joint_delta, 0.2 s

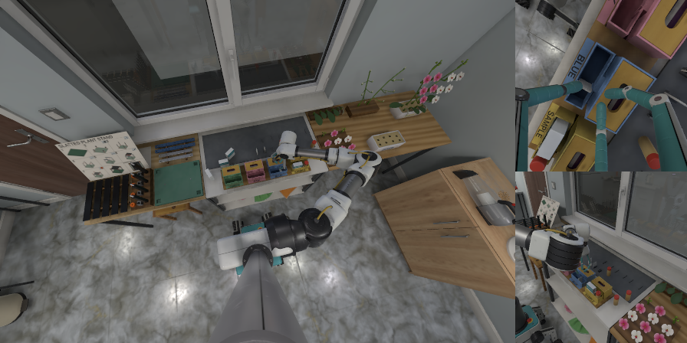R joints 73 63 -97 122 72 -73 60, 465 -264 864, 1 6 -100, 100 2 1, 29, tips 0 -38 199, 11 6 200, -11 7 200. Torso joints 431. Base. Camera 35 -23 1930, 35 -8 -93, -22 -97 0

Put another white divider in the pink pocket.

R520403519386539473478501t500500500i500500500m500500500 B500500500
